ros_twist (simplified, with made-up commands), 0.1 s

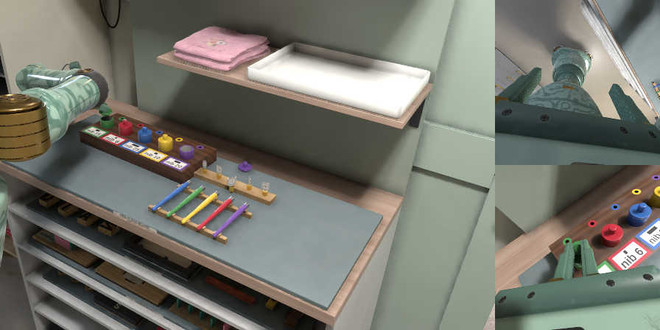R 649 -294 977, 31 -78 -54, -93 -37 1, 12. L 349 -1 1213, 0 0 -100, 0 -100 0, 110. Base. Camera -735 -529 1609, 84 -13 -52, -12 -99 5

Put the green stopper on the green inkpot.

right_twist: {linear: {x: -0.005, y: 0.003, z: -0.048}, angular: {x: 0.00, y: 0.00, z: 0.00}}
right_gripper: {position: 0.000}
left_twist: {linear: {x: 0.000, y: 0.000, z: 0.000}, angular: {x: 0.00, y: 0.00, z: 0.00}}
left_gripper: {position: 0.110}
cmd_vel: {linear: {x: 0.000, y: 0.000}, angular: {z: 0.00}}
